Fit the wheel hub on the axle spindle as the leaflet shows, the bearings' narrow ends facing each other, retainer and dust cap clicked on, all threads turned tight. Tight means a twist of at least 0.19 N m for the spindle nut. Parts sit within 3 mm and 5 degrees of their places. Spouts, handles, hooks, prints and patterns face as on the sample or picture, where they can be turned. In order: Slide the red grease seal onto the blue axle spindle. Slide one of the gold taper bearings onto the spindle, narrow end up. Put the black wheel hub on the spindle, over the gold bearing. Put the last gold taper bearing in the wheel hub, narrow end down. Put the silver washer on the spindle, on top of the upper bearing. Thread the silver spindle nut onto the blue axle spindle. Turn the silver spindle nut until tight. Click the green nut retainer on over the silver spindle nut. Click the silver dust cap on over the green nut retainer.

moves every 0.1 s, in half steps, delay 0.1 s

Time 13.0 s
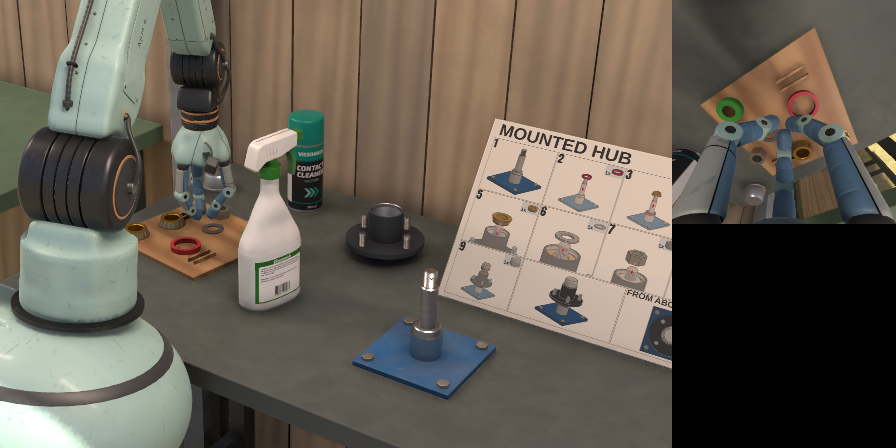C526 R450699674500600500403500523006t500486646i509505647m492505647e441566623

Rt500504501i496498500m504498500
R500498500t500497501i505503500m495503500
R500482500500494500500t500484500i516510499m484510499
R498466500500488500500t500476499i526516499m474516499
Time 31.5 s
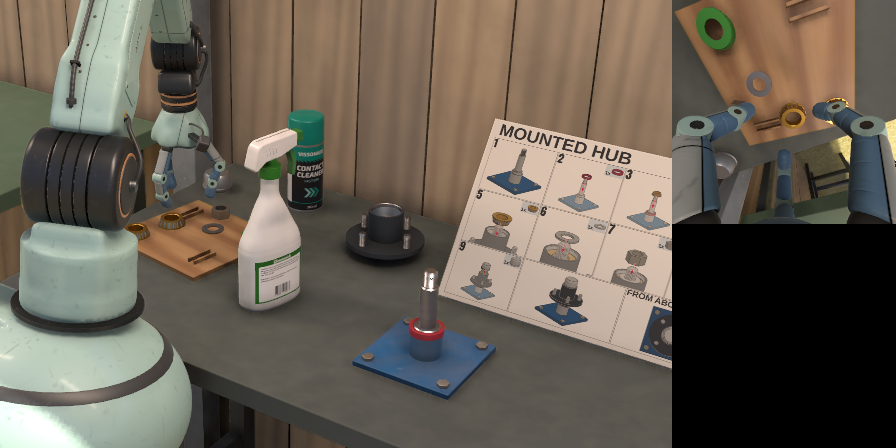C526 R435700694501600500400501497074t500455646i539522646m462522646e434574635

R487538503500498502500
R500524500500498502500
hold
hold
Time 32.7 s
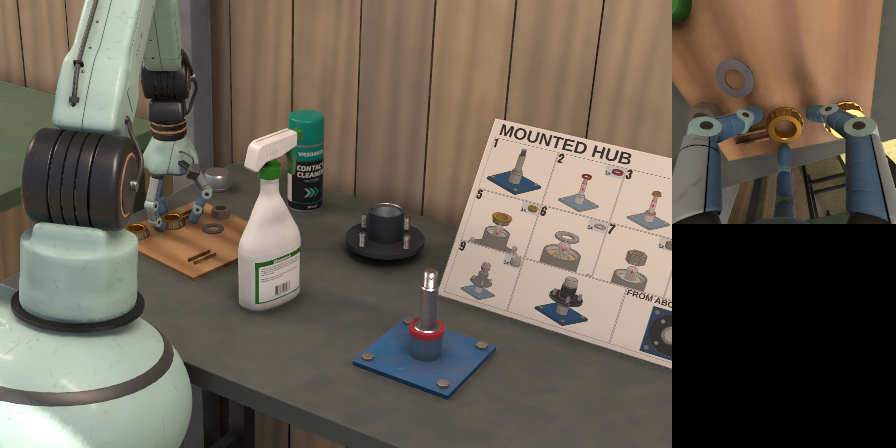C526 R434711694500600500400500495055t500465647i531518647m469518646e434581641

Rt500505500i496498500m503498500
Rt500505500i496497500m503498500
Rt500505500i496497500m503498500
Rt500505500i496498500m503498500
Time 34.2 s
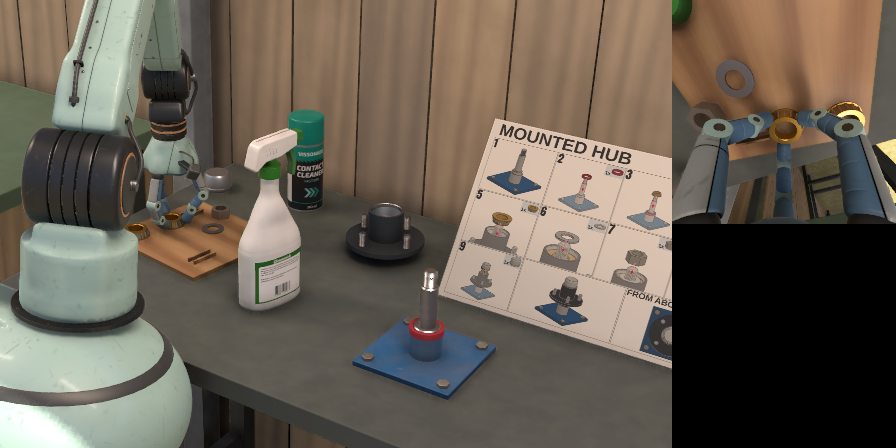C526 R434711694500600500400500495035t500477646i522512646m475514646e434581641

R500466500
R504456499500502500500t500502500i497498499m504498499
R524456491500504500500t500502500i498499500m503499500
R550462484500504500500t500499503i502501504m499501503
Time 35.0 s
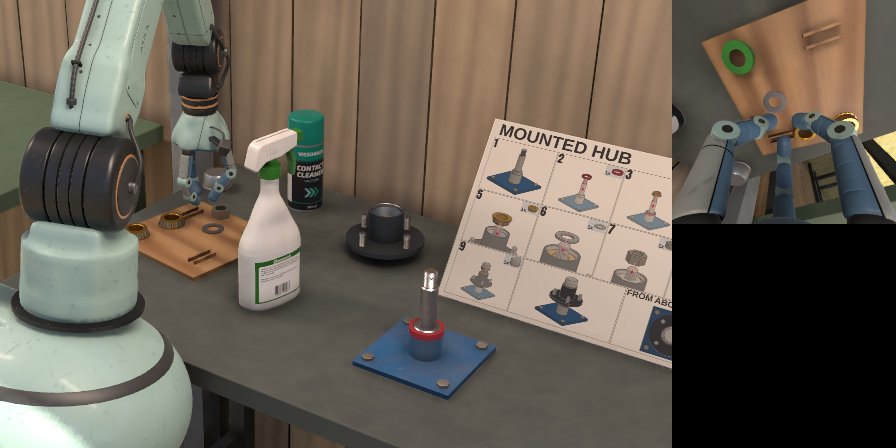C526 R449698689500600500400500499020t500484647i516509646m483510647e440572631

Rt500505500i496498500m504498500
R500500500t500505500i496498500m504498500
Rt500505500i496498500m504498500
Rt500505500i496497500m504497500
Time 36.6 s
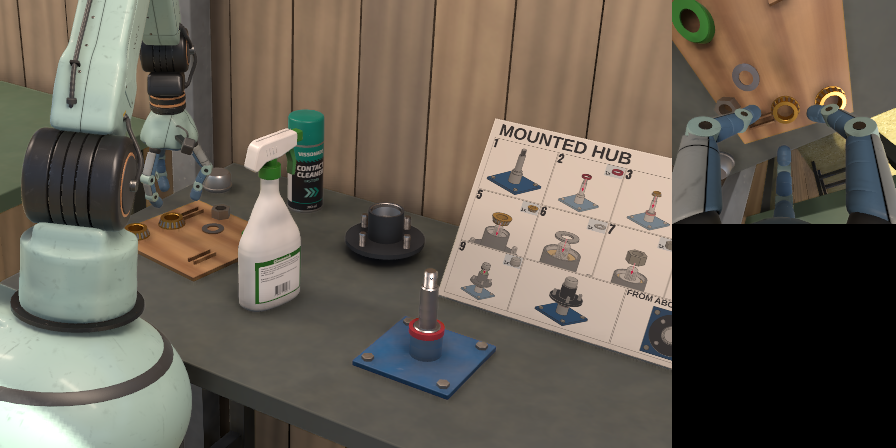C526 R434701694501600500400501506060t500462647i533519647m467519647e434574635

R500522500
hold
R500502500
hold
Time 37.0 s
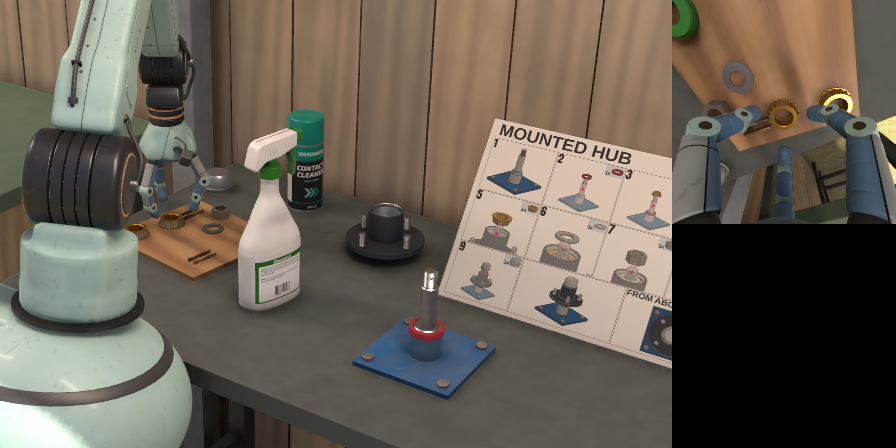C526 R433705695500600500400500506060t500462647i533519647m467519647e433577638

Rt500505500i497498500m503498500
R502508500t500506498i494496498m506496498
R502520498t500503500i498499500m502499500
R500526498t500507498i492496498m508496498
R500528498t500500501i500500501m500500501
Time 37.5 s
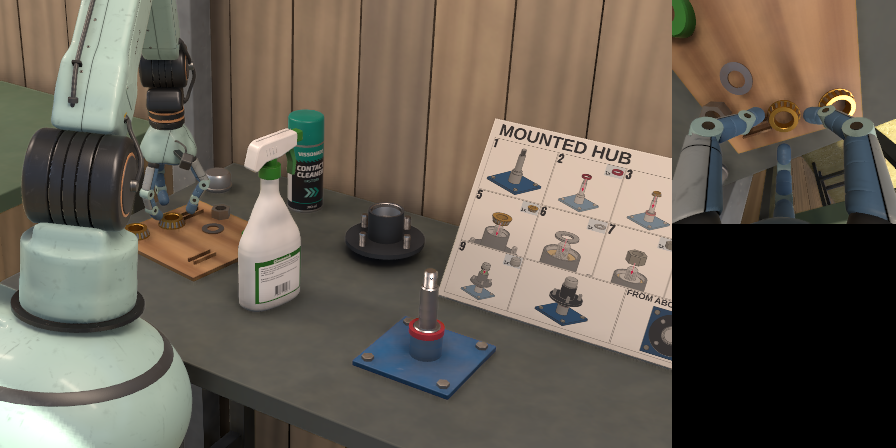C526 R434707695500600500400500506051t500467646i529517646m471517646e434578639

R500520500t500499500
R500510500
Ri502501500
R500502500
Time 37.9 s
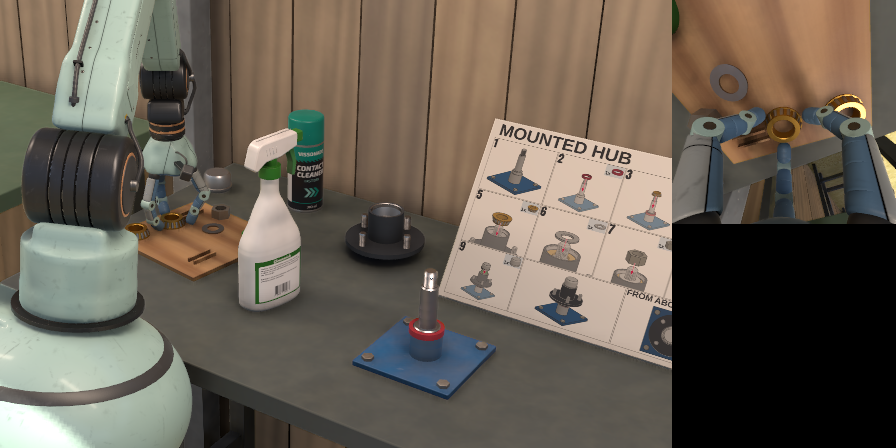C526 R434712694500600500400500506050t500466646i528516647m471516647e434581641

hold
Rm499501500
Rt500503500i497498500m503498500
Rt500504500i496498500m504498500
R500502500t500504500i496498500
Rt500504500i496498500m504498500
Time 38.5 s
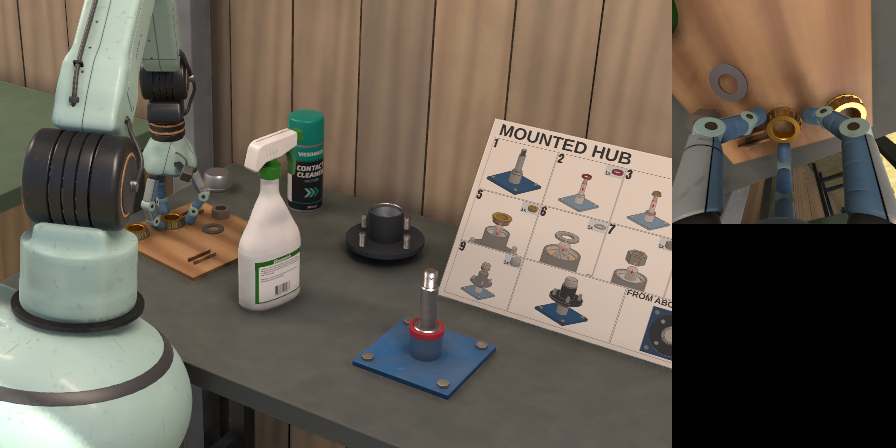C526 R433712695500600500400500506044t500470646i526515646m474515646e434581641

Rt500504500i496498500m504498500
Rt500504500i496498500m504498500
Rt500499500i496498500m501499500
Rt500502499i497498499m503498499
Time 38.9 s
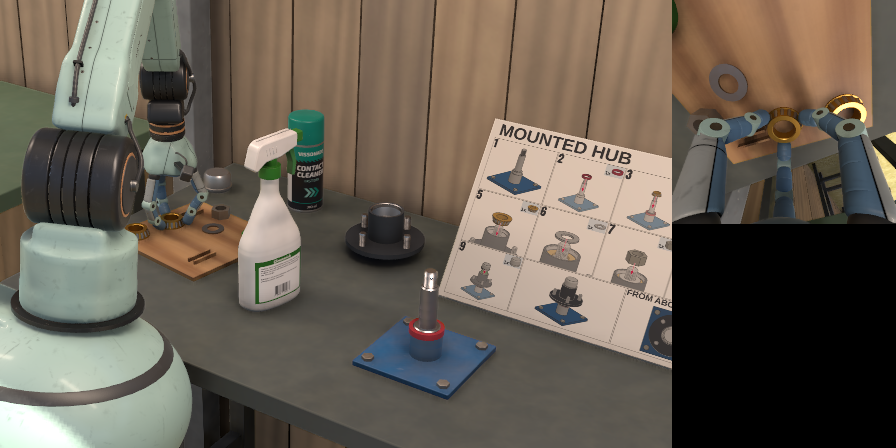C526 R433712695500600500400500506039t500472647i524514647m476514647e434581641

Rt500506498i493496497m507496497
Ri494496497
Rm507496498
R500502500
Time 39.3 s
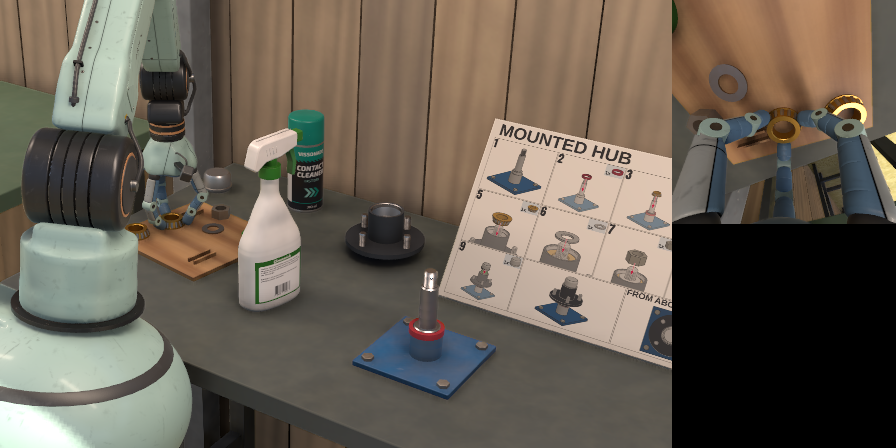C526 R434712694500600500400500506037t500473646i522513646m477514646e434581641

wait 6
R500500500
R500498500
R500496500
R500496500
hold
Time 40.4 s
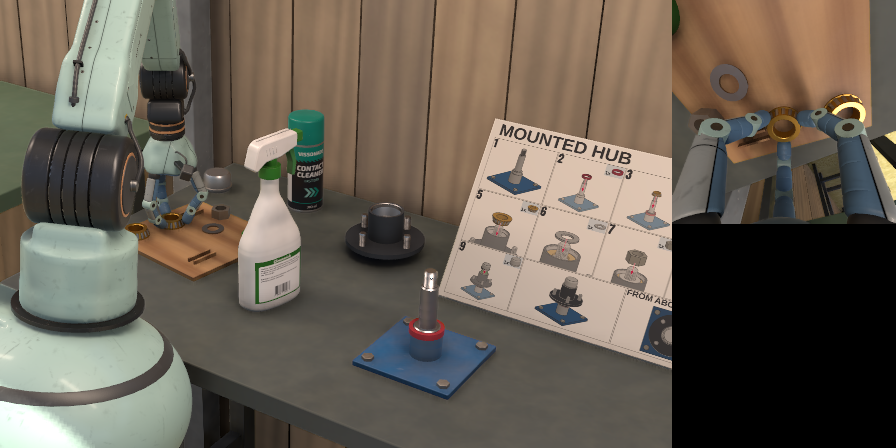C526 R434711694500600500400500506036t500474646i522513646m478513646e434580641

R500498500
hold
hold
Rt500503499i496498499m504497498
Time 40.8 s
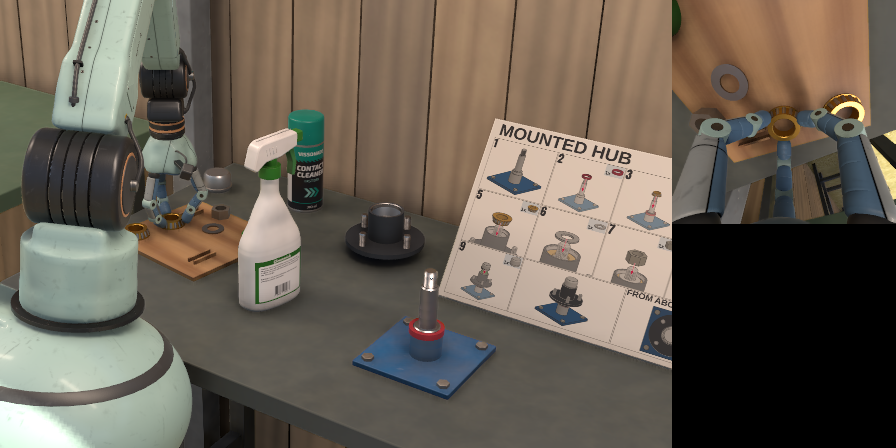C526 R433711694500600500400500506035t500474646i522512646m478513646e434580640

Rt500501500i499499500m501499500
R500502500t500499500i501501500m499501500
Rt500498500i502501500m498501500
hold
hold
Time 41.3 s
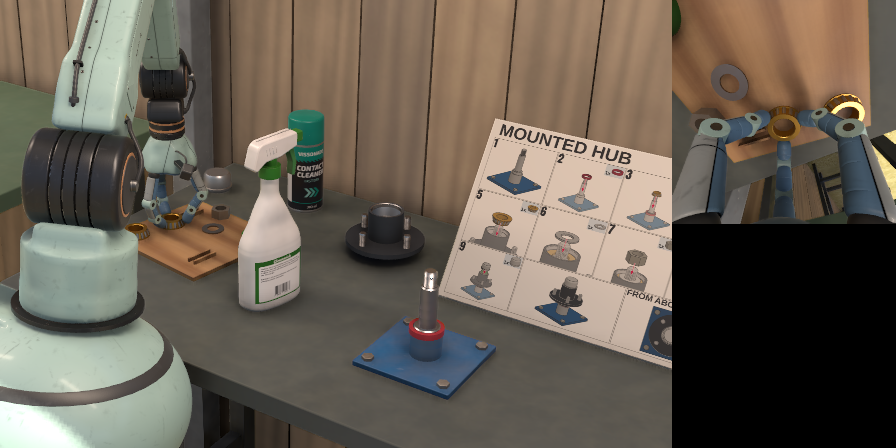C526 R433711694500600500400500506038t500473646i523513646m476514646e434580641

R500500500500504500500
R500502500500516500500t500499500m499501500
R500504500500530500500i501501500
R497502504500538500500
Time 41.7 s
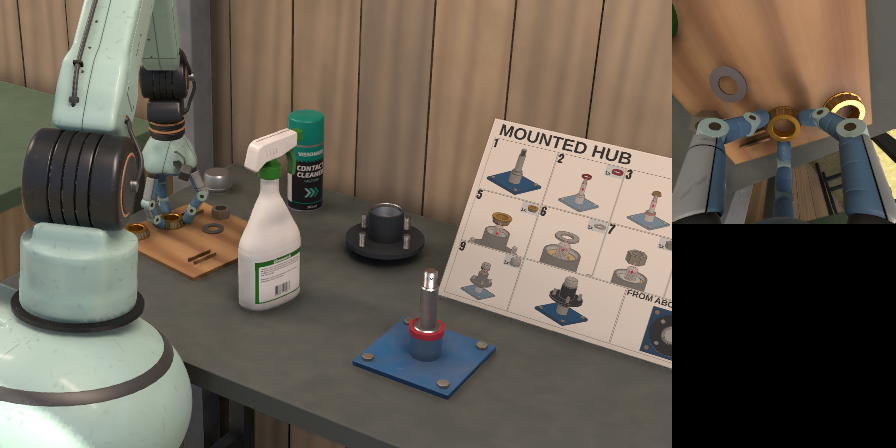C526 R433711694500600500401500511040t500472646i524514646m476514646e434580641

R494500507500542500500
R487500512500544500500
R480502516500544500500
R477502522500542500500
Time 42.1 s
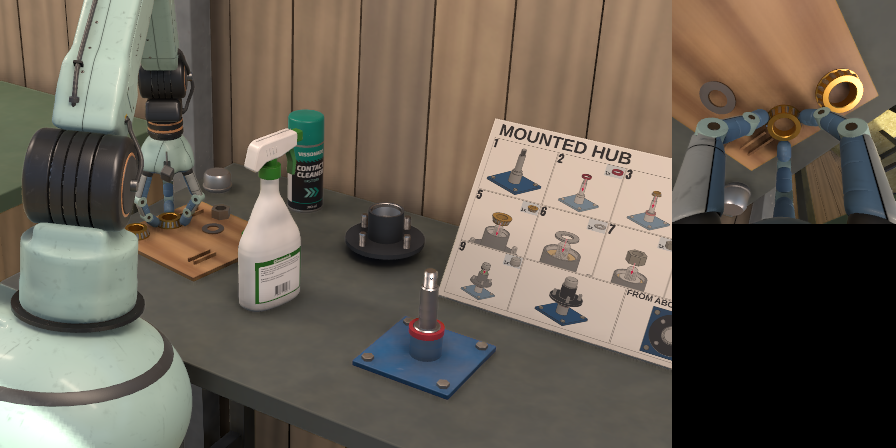C526 R432711696500600500411500545042t500471646i525514646m475515646e432582642

R477500524500536500500
R480500518500528500500
R485500513500520500500
R492500509502510500500
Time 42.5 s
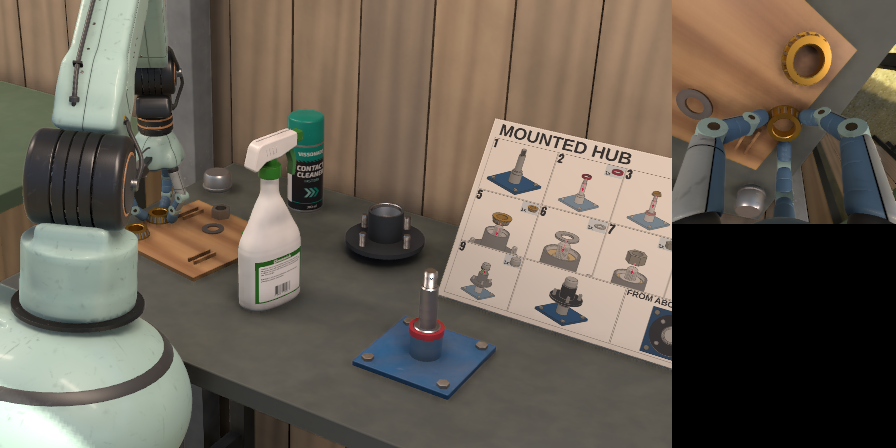C526 R427712700500600500424501565042t500471646i525514646m475515646e430584644

hold
hold
R498502502493500494500t500496500i503502500m496502500
R495504503486500487500
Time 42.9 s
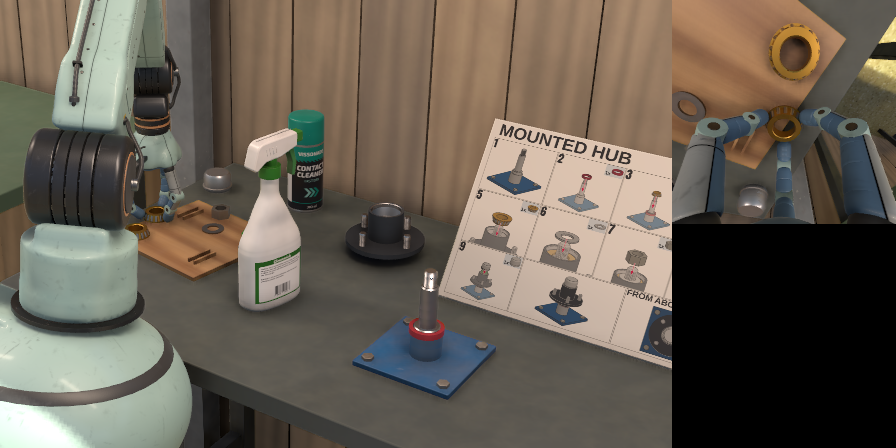C526 R426712701500600500427500568042t500471646i525514646m475515646e430584644

R495508505483500482500
R497508504484500480500
R500506502488500487500
R500504500495500495500i501500501
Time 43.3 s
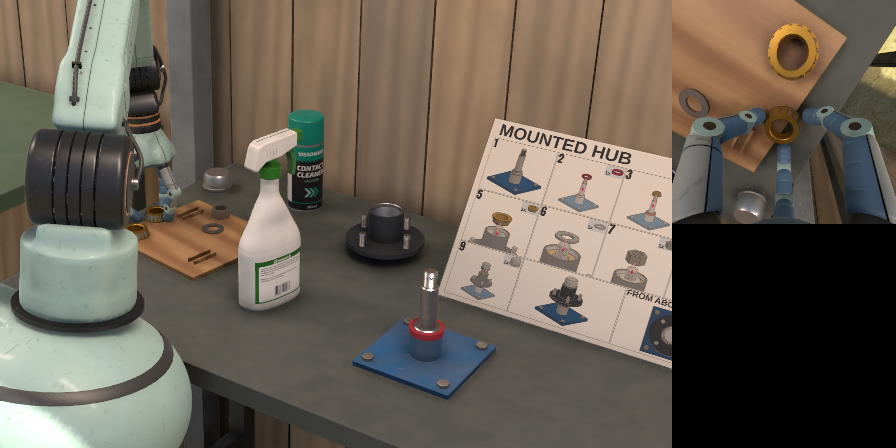C526 R426713702513598488428518567049t500467646i528516646m472516646e425590649

Rm499500501
hold
hold
R502506498502500502500t500504501i497498501m503498501
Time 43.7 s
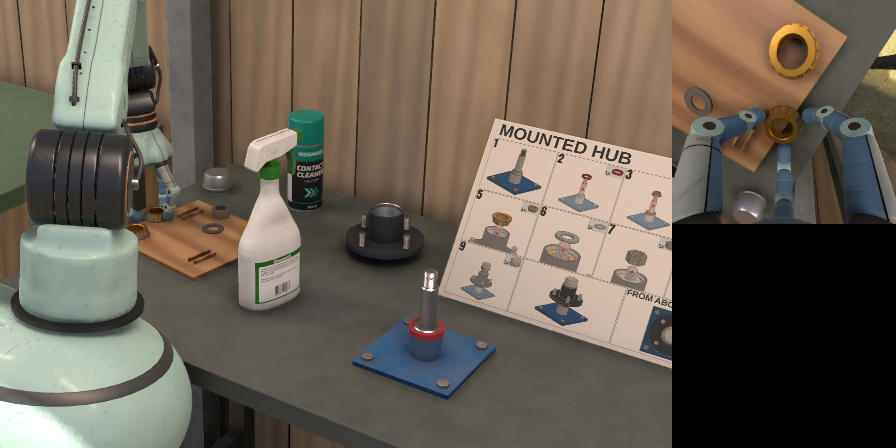C526 R426713702514598487428519567049t500467646i528516646m472516646e425591649

R503506496505500505500t500504500i496498500
Rt500505500m504498500
Rt500506500i495498500m505497500
Rt500501500i501500500
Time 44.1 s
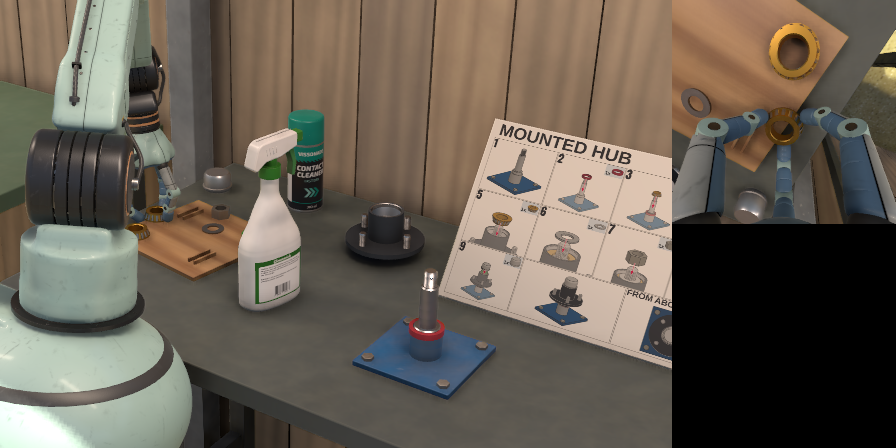C526 R426713702512599489428516568042t500472647i525515647m475514647e426589648

Rt500502499i497498499m503499499
Rt500507497i491495497m509495497
Rt500513495i484491494m514492494
Rt500514495i483490493m516491493
Ri484491493
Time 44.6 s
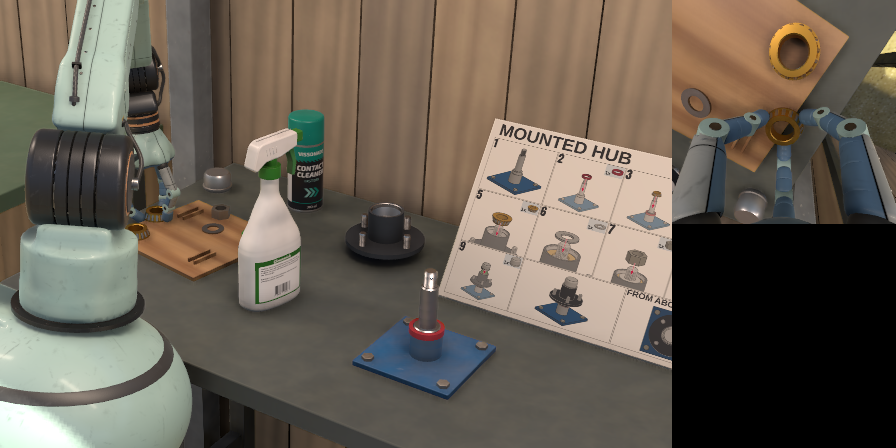C526 R426713702512599489428516568039t500473646i524514646m476514646e426589648

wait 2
R500502498
R500498498
R500496500
R500494500
hold
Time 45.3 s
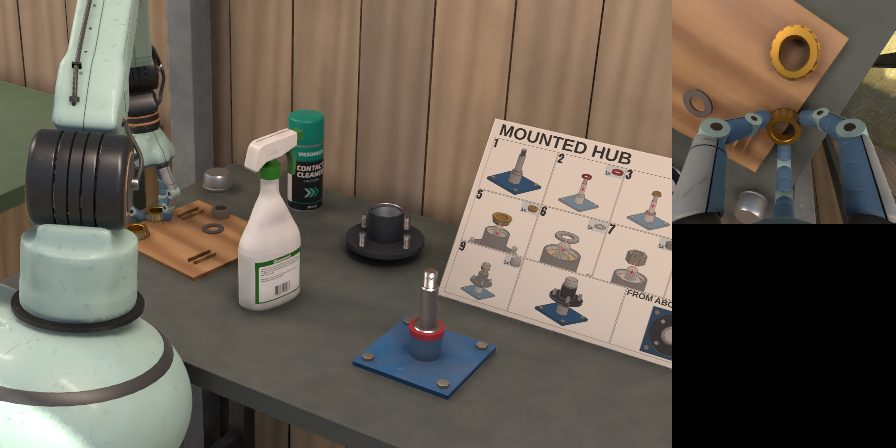C526 R426712702512599489428516567037t500474646i523514646m477513646e426589648

hold
hold
R502500498507500508500
R505500497512500513500
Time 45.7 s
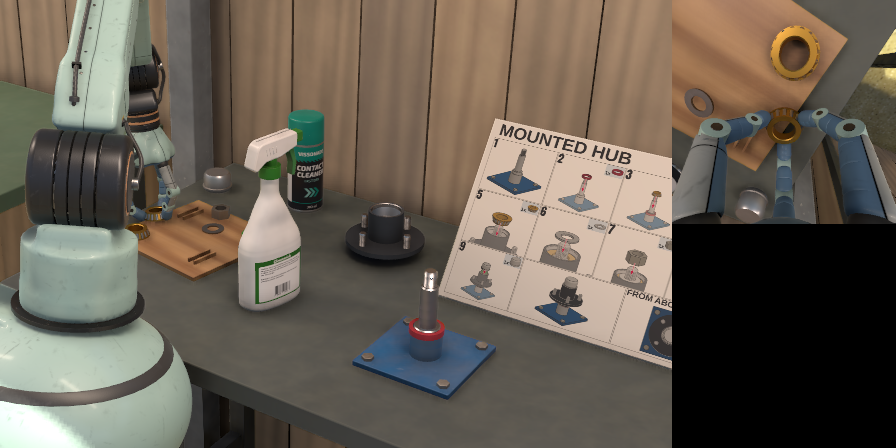C526 R426712702512599489428516567036t500474646i523514646m478513646e426589648

R505500495509500508500
hold
hold
hold
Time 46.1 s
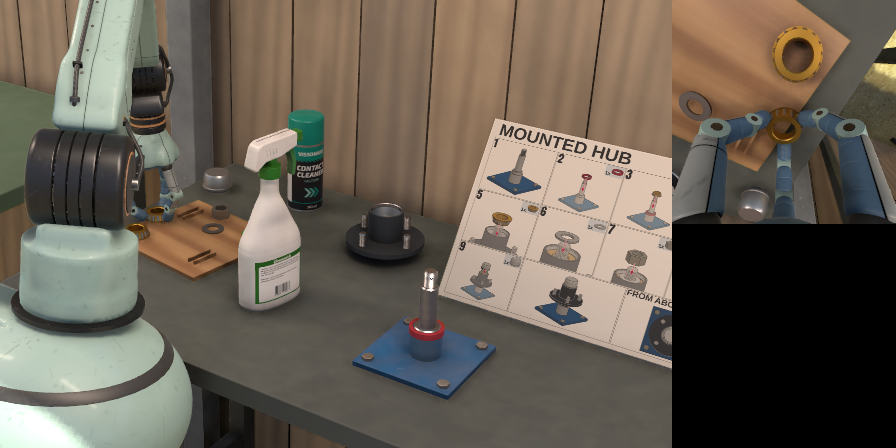C526 R427712701506600495427508568036t500474646i523514646m478513646e428586646

R500500500502500502500t500509497i489493496m510493496
R500498500503500505500t500503499i496497499m504498499
R500492500505500507500t500499500i501501500m499501500
R502488498507500508500t500497500i503502500m497502500
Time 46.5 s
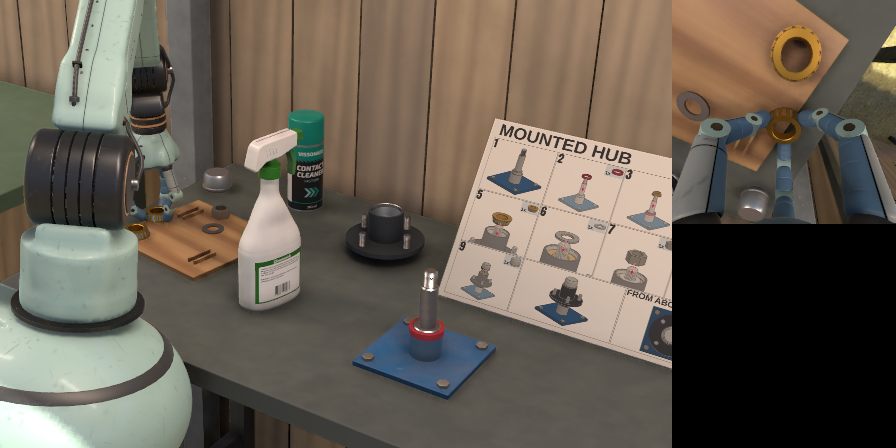C526 R426712701504600496427505568037t500474646i523514646m477513646e429585645

R502486498505500505500t500494500i505503500m495503500
R500486500504500503500t500491500i507504500m492504500
R500494500502498502500i506503500
Rt500495500
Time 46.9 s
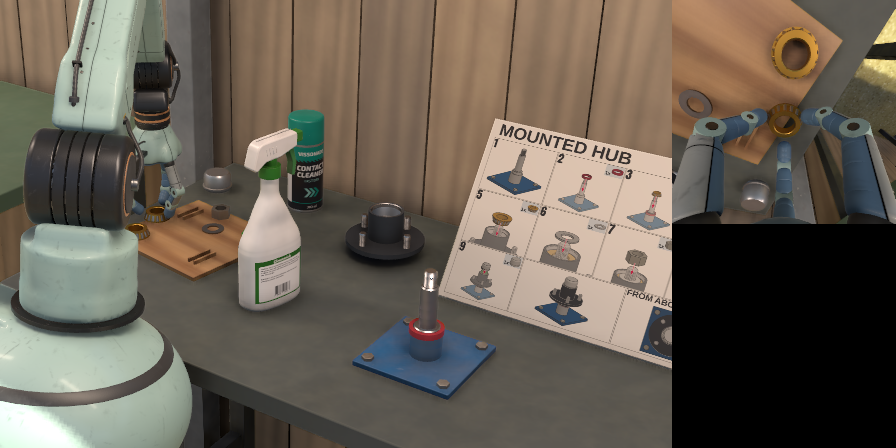C526 R426709701501600500427501568048t500468646i527516646m473516646e430582643

R500500500
Rm499501501
Ri501501501m499501501
Rt500493502i506504502m494504502
Rt500479504i519511504m482511503
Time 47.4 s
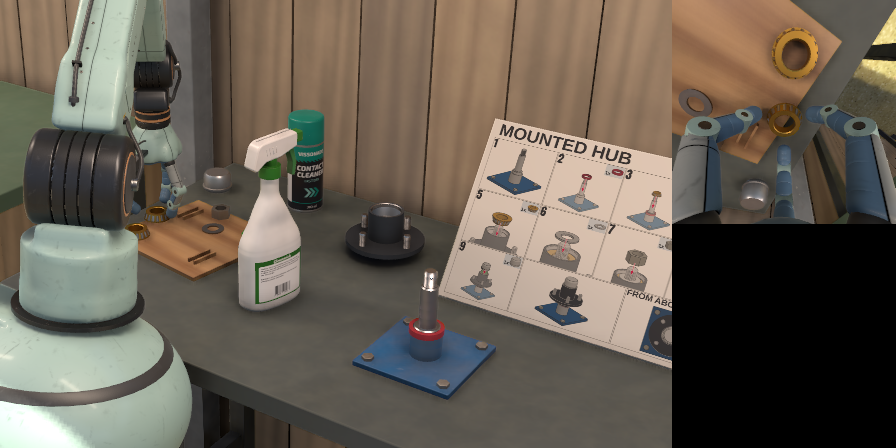C526 R426709701500600500426500568058t500463646i532519647m468519647e430582643

Rt500466503i531517502m469518502
Rt500464498i532518498m467518498
Ri522513496m477513496
Rt500487497i511507497
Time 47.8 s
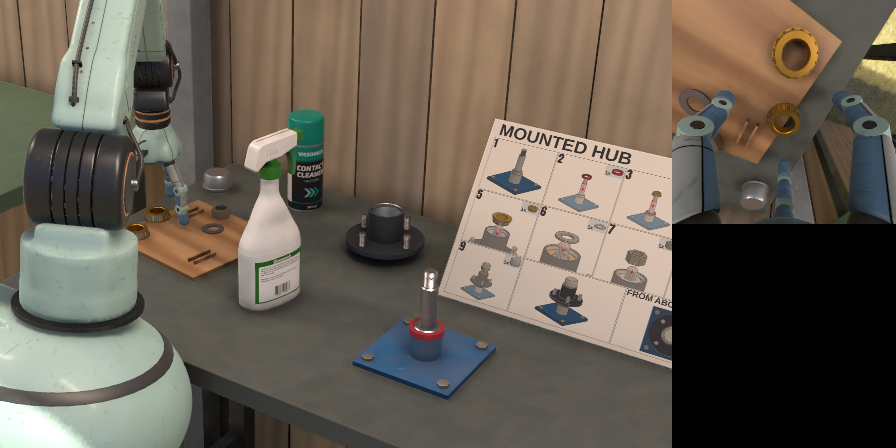C526 R426709701500600500426500568138t500422648i566538648m433538648e430582643

hold
hold
hold
Rt500510500i492495500m509495500
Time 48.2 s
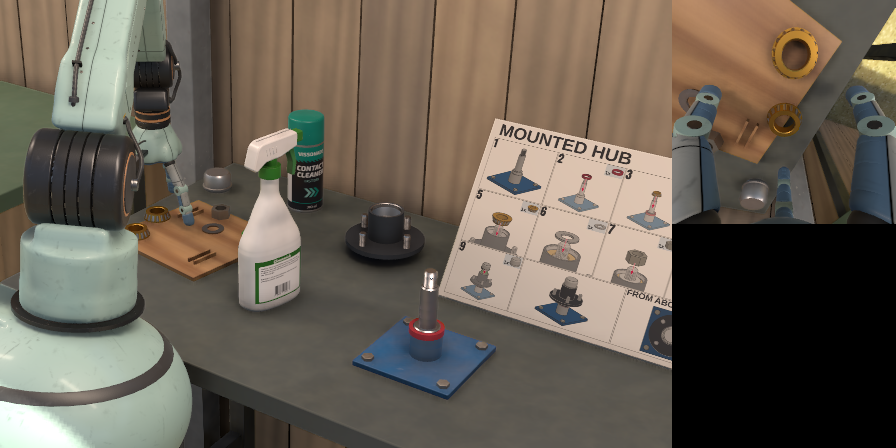C526 R426709701500600500426500568142t500417647i571541647m429541646e430582643

Rt500513500i490494500m511494500
Ri491494500m510494500
Rt500508499i491495499m509494499
Rt500506500i491495500m510494500
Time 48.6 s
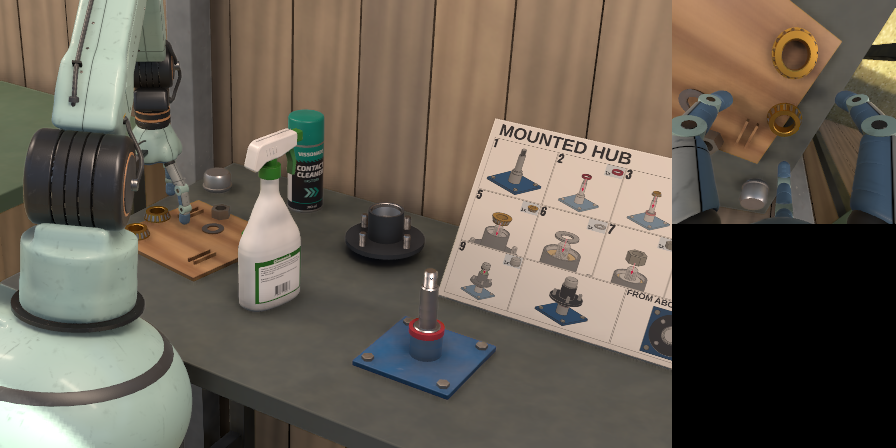C526 R426709701500600500426500568123t500430647i560535647m440534647e430582643

Rt500505500i491495500m510494500
Rt500506500i490494500m511494500
Rt500507500i490494500m511494500
Rt500508500i490494500m511494500
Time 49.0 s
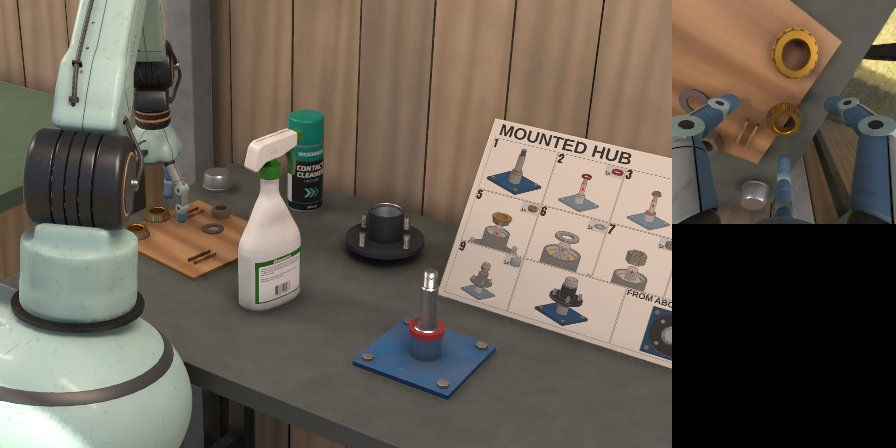C526 R426709701500600500426500568096t500439647i547527647m455526646e430582643

Rt500508500i490494499m511494496
Rt500509500i490494495m510494492
Rt500509500i491495492m506497494
Rt500509500i495497494m503498496
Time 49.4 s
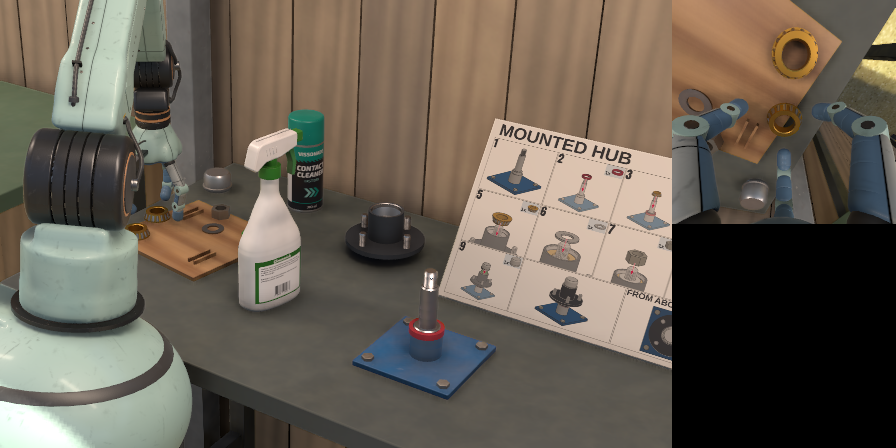C526 R426709701500600500426500568072t500448647i536521644m467519641e430582643

Rt500511494i498499496
Rt500509495i498499499m502499499
Rt500510499i488493495m511494495
Rt500502498i500500499m500500499
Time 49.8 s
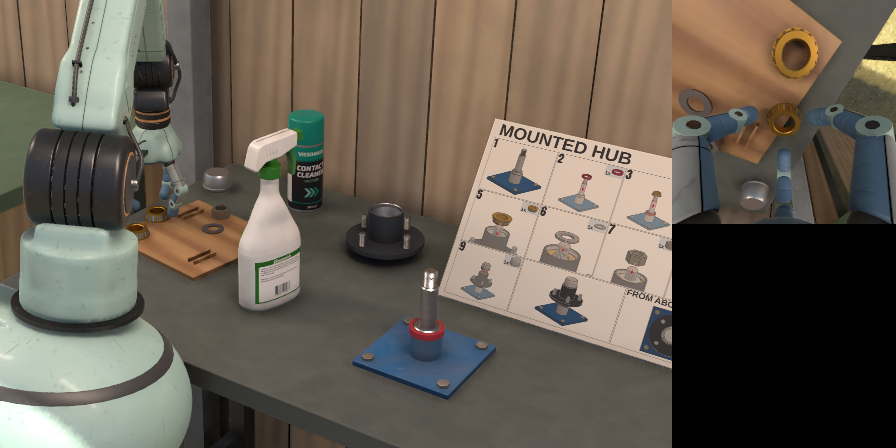C526 R426709701500600500426500568055t500462643i530517638m471517638e430582643

Rt500504497i497498499m503498499
Rt500510494i492495497m508495497
Rt500499497i504502501m496502501
Rt500496499
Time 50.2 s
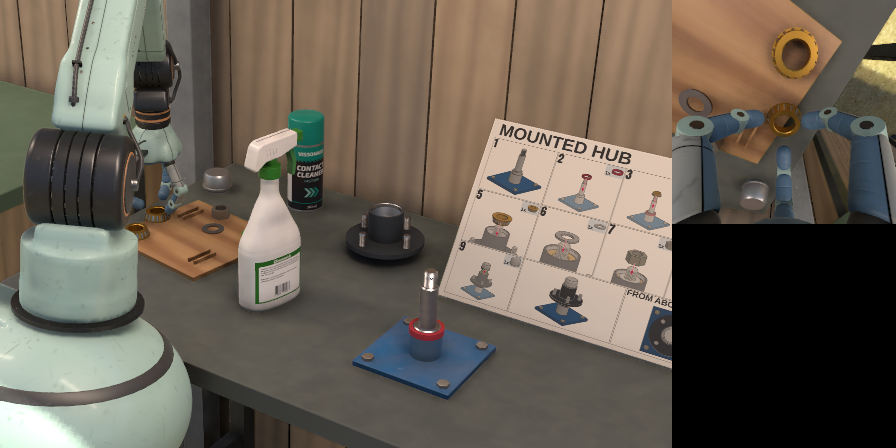C526 R426709701500600500426500568041t500469639i524514636m476513636e430582643

hold
hold
R498510502498500498500t500502497i499500498m501500498
R498520502495500495500t500505496i496498499m503498499
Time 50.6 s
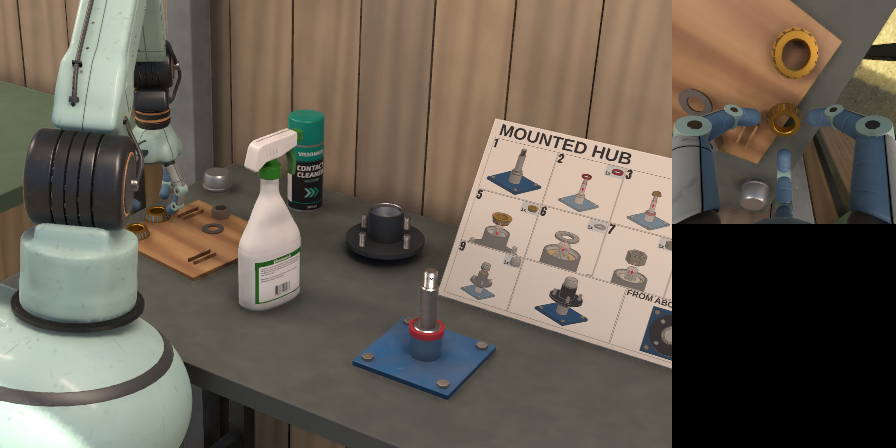C526 R426709701500600500427500568057t500463639i532518638m469518638e430582643

R498524502495500495500t500502498i499500500m500501500
R500522502495500495500t500502499i498499500m502499500
R500518500t500504498i495497498m506497498
R500510500t500507497i491494496m510494496
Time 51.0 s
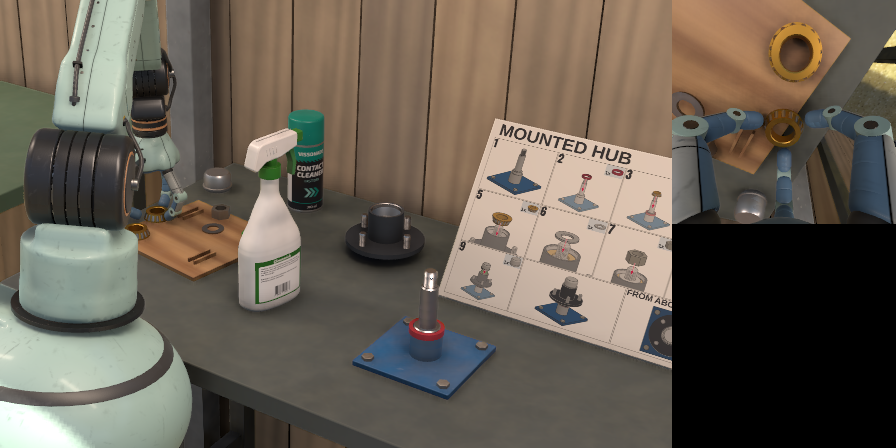C526 R426714701504600496427506568051t500467635i529517637m471517637e429586646

R500504500
Rt500495502i505503500m495503500
Rt500493503i508505501m492505501
Rt500493502i508505501m491505501
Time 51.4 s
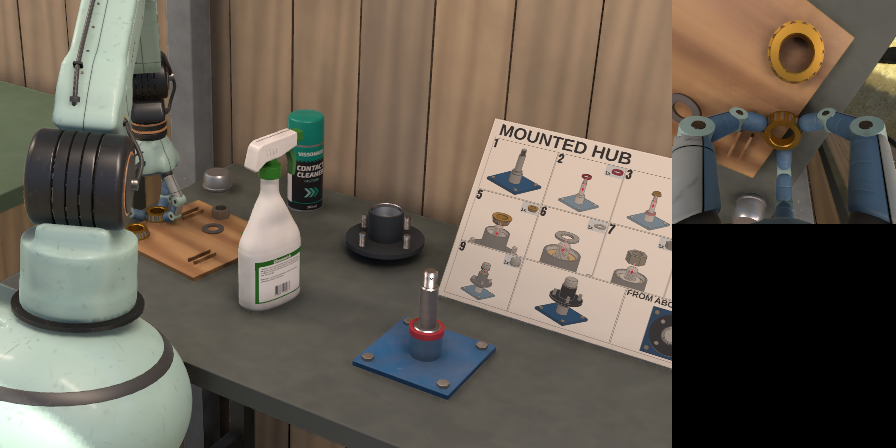C526 R426715701504600496427506568044t500469635i526515635m475515635e429587647

Rt500504498i499499498m501499498
R500504500t500507497i496498497
R500508500
Rt500502499i496498499m503498499
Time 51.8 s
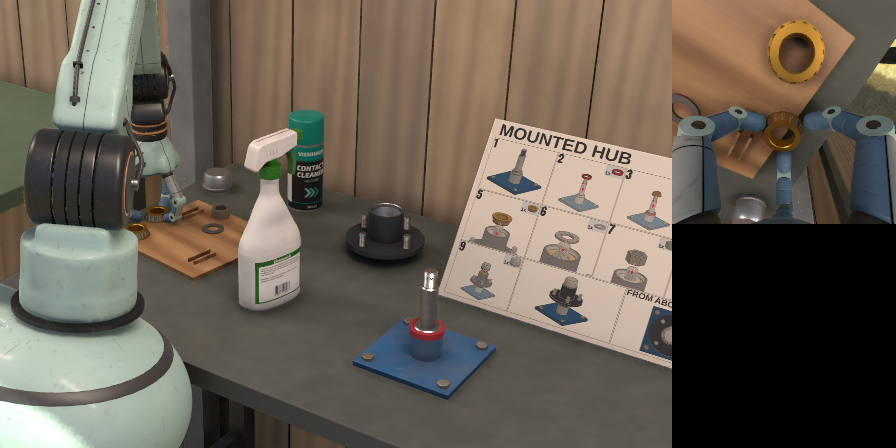C526 R426716701504600496427506568045t500471633i527516633m473516633e428588647

Ri495497500m505497499
hold
Rt500496501i499500499m501500499
Rt500499500i497499498m503499498
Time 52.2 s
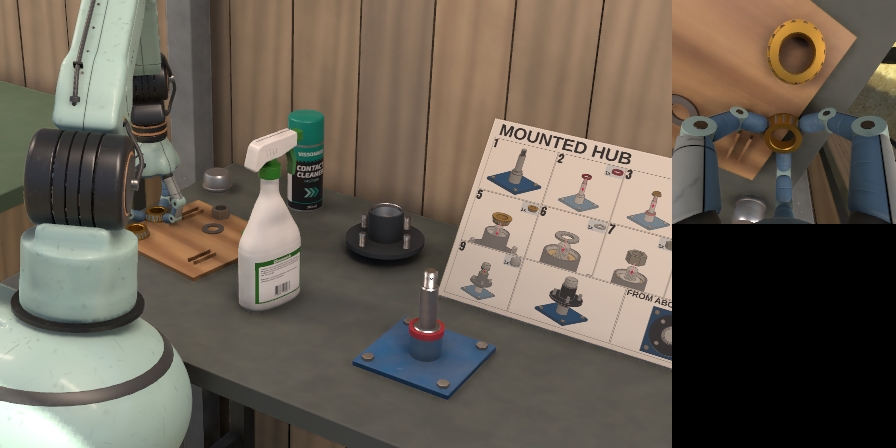C526 R426716701504600496427506568040t500471633i524513633m476513633e428588647

Rt500501500i495498497m505498497
hold
Rt500503498i494497498m506497498
Rm505497499
hold
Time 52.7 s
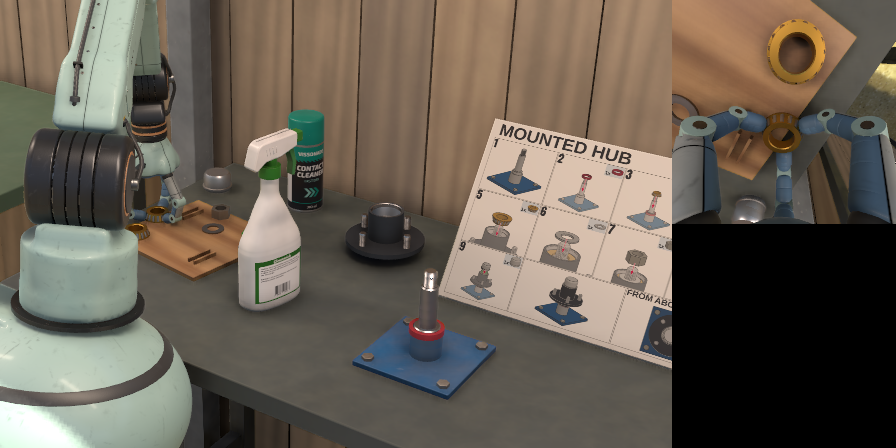C526 R426716701504600496427506568038t500470633i523513632m478513632e428588647

Rt500504499i495497499
R500500500
R500498500
R500496500
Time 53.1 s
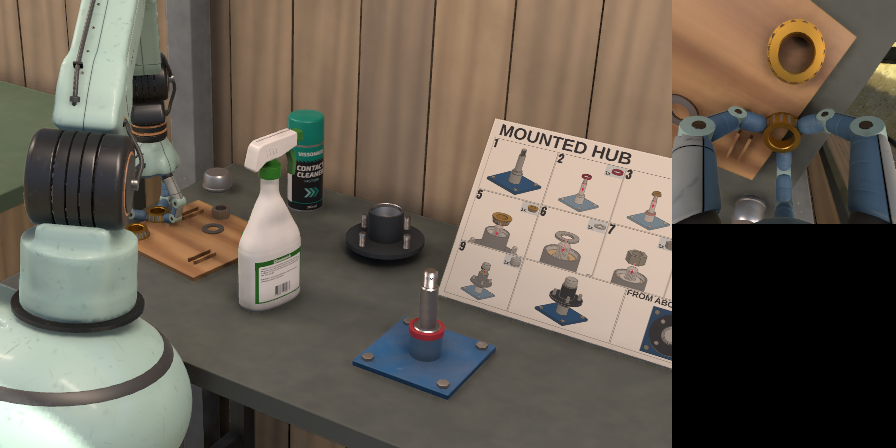C526 R426716701504600496427506568038t500470633i522513632m478513632e428588647

R500494500
hold
hold
hold
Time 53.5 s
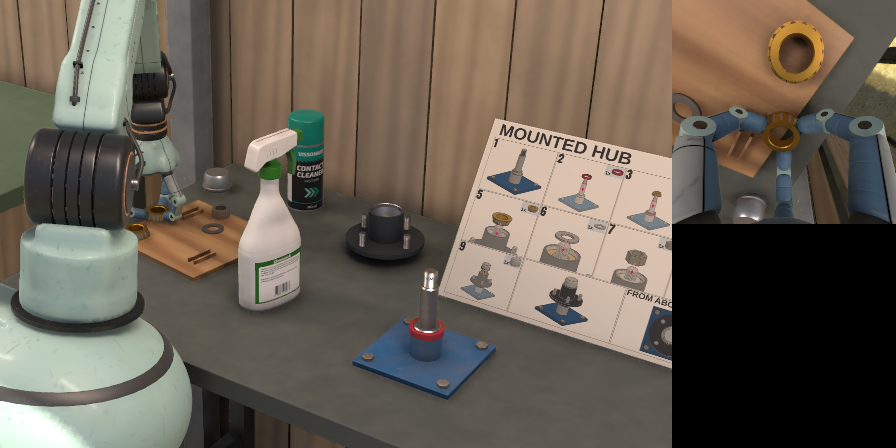C526 R426715701504600496427506568038t500471633i522512633m478513633e429587647

R500498500
R500494500
R500490500
R500492500
R500494500
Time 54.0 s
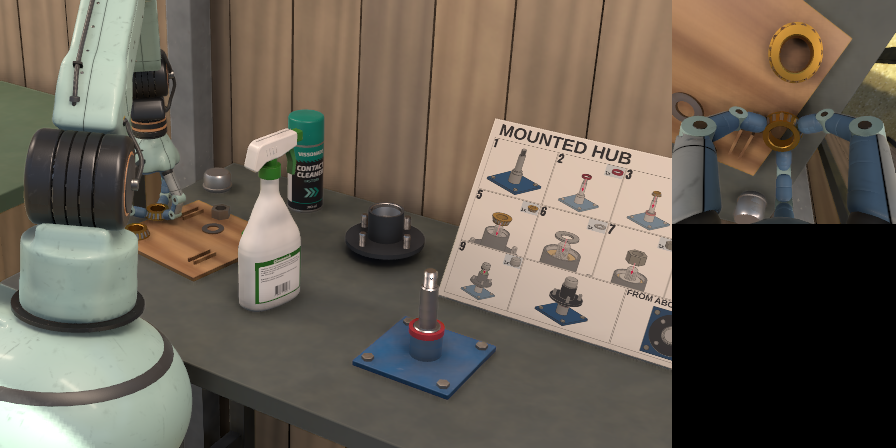C526 R426714701504600496427506568038t500471633i522512633m478513633e429587646

hold
hold
hold
R500484502
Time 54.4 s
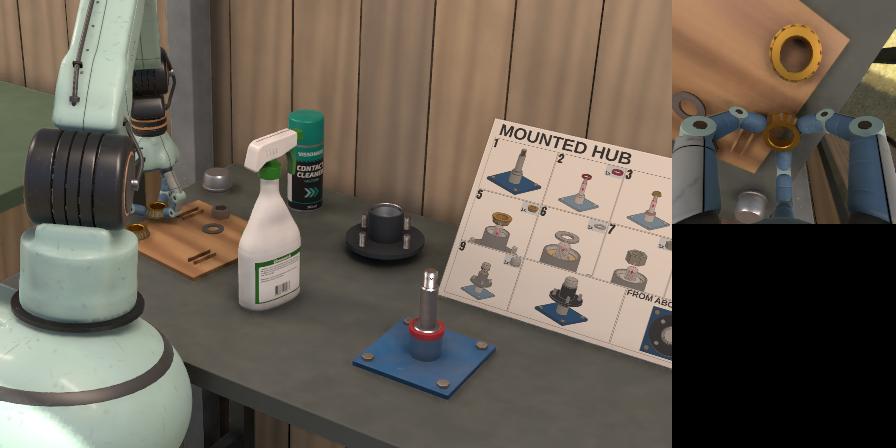C526 R426713701504600496427506568038t500471633i522512633m478513633e429586646

R500466500
R502450498
R509444498
R533450491
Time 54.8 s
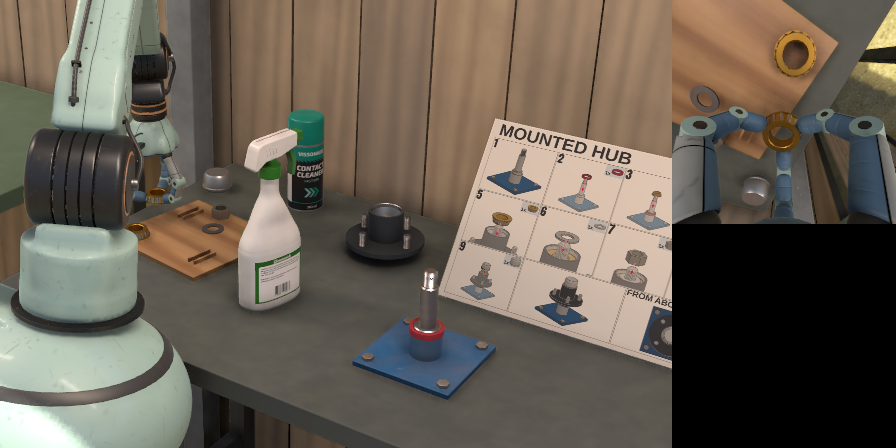C526 R427705701504600496427505568038t500471633i522512633m478513633e429582643

R561460482
R585466475i495497497m504496498
R596468471
R598472470498502498500
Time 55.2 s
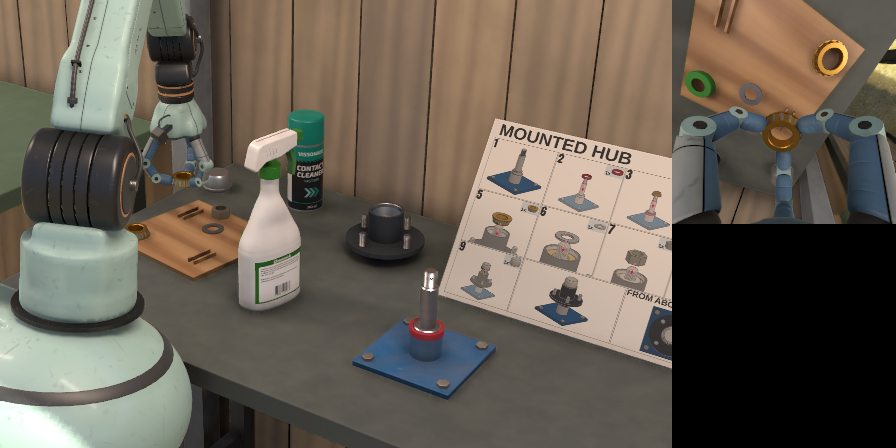C526 R444695696504600496427505568037t500470633i522512633m477512633e437574634

R600474470
R602472471
R600474470
R603474469
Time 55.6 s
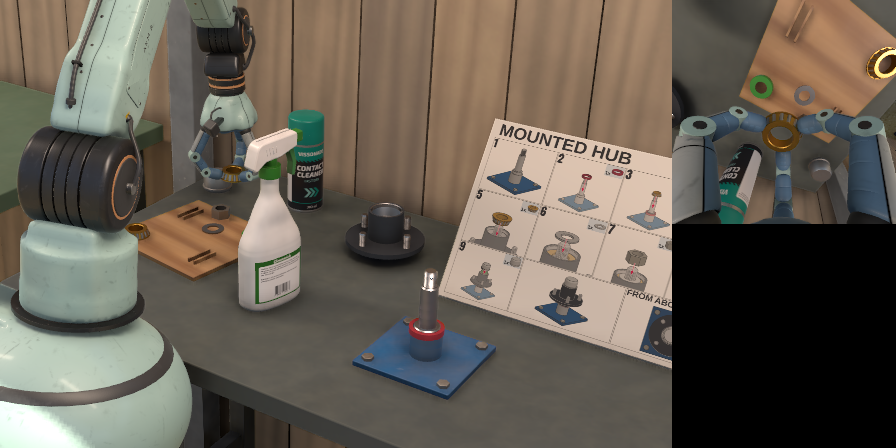C526 R463690690504600496427506568037t500470633i522512632m477512633e443572629

R601476466
R598476463
R599478459
R596480453
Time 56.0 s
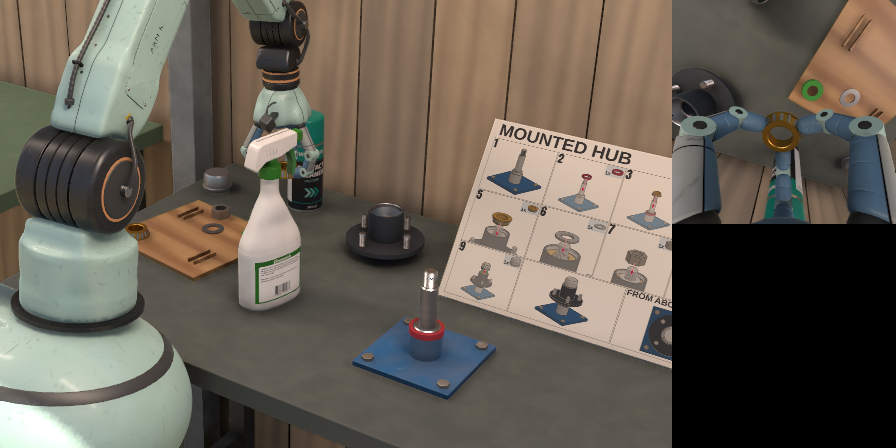C526 R489684681504600496427506568037t500470633i522512632m477512633e454569622

R591480446
R583482434
R569486423
R554492411
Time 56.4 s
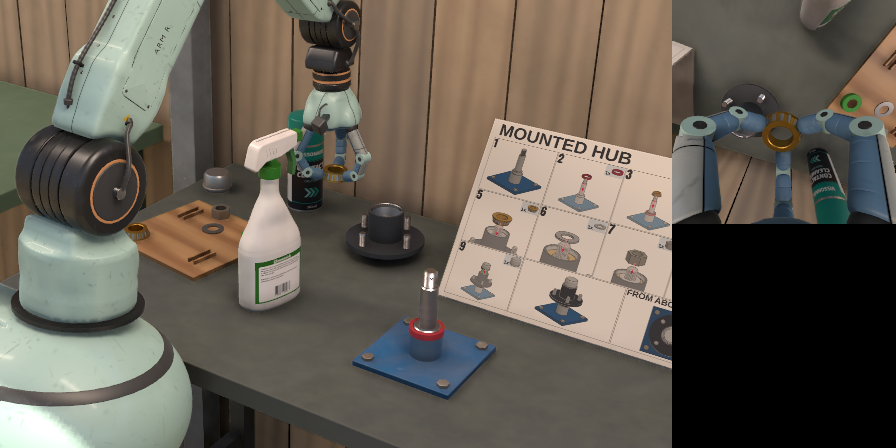C526 R507680666505600496427506568037t500470633i522512632m477512633e459567615

R543494401
R536492397
R538488398
R538488400
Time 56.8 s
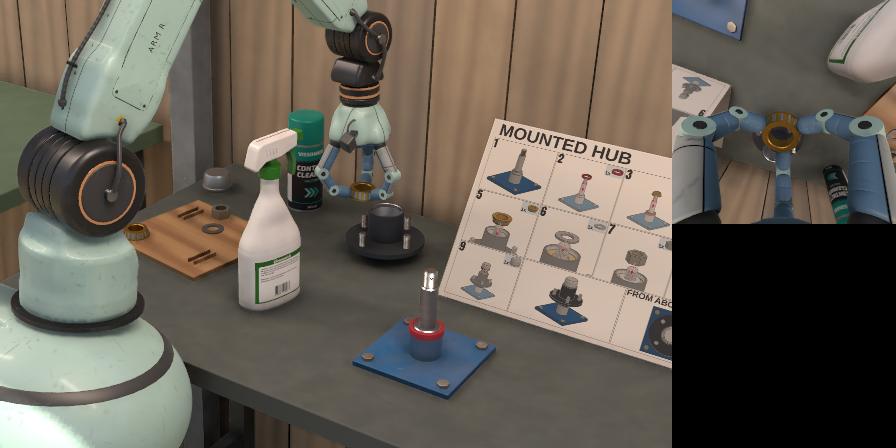C526 R516679644505600496427506568037t500470633i522512632m477512633e460562604

R539488402496500499500
R539486402
R540484398
R541484400
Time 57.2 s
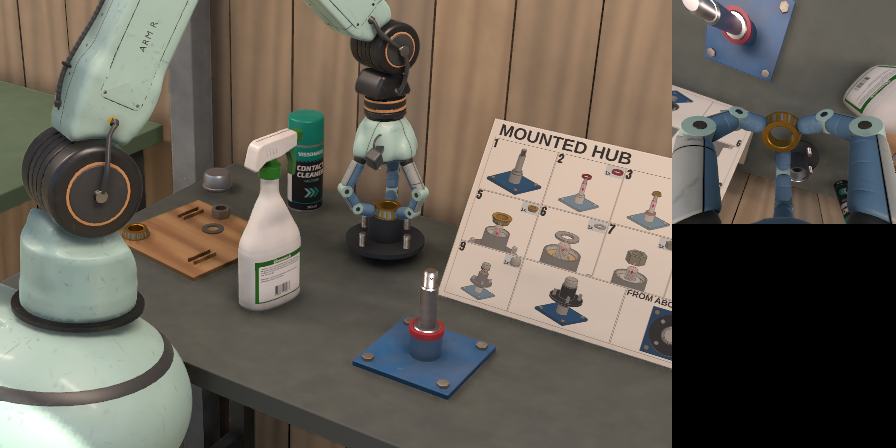C526 R524676624505600495427507568037t500470633i522512632m477512633e460559597

R541486400
R539488404
R537492410
R532502427
